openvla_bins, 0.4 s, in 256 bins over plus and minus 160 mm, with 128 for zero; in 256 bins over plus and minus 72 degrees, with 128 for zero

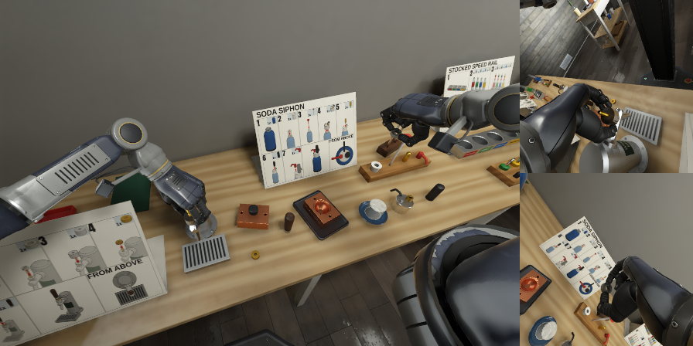R 321 -92 544, 11 38 92, -54 -75 38, 9, tips 17 29 106, 18 62 108, 6 45 64, -10 42 58, -22 41 52. L -177 109 584, 1 66 75, -91 -31 28, 35, tips 15 -22 124, 24 -71 126, 6 -72 125, -10 -41 66, -22 -39 59. Base. Head -17 49. Camera 725, 0 -66 -75

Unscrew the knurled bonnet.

128 128 128 128 128 128 14 128 128 128 128 128 128 128 128 128 128 128 128 128 128 128 129 128 128 128 142 144 41 128 128 128 128 131 128 128 130 127 128 128 128 128 128 128 128 128 128 128 128
